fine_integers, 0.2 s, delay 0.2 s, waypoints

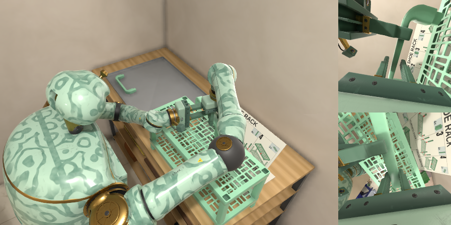R 539 -53 1139, 0 0 -100, 97 -25 0, 24. L 548 18 1142, 97 -25 2, 2 0 -100, 32. Base. Camera 25 -543 1825, 39 62 -68, 84 -54 -1
53890,-5349,113868,24804,19221,-7,2372,54760,1816,114207,-10616,13820,-13988,3172,0,0,0

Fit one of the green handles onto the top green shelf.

53376,-6771,114005,25615,18126,-16,1377,50819,3382,114029,-10623,13799,-13984,3172,0,-19,-1
